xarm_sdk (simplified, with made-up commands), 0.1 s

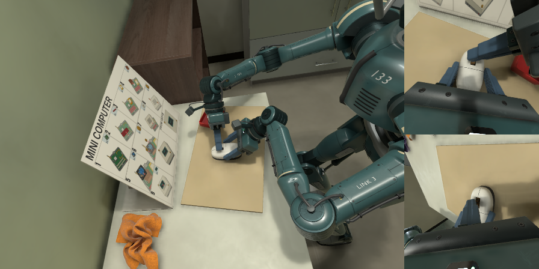R 544 57 59, -3 63 -78, 18 -76 -62, 0. L 516 55 38, 72 0 -69, 0 -100 0, 57. Base. Camera 467 555 764, 15 -61 -78, -99 -3 -17
right.set_servo_cartesian([544.0, 57.4, 59.4, -141.2, -5.4, 9.0])
right.set_gripper_position(0)
left.set_servo_cartesian([516.3, 55.3, 37.8, 179.8, -46.1, 0.0])
left.set_gripper_position(441)
base.move(0.0, 0.0, 0.0)

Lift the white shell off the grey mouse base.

right.set_servo_cartesian([544.5, 57.4, 43.4, -141.5, -5.2, 8.9])
right.set_gripper_position(2)
left.set_servo_cartesian([516.3, 55.3, 41.3, 179.9, -46.1, -0.1])
left.set_gripper_position(396)
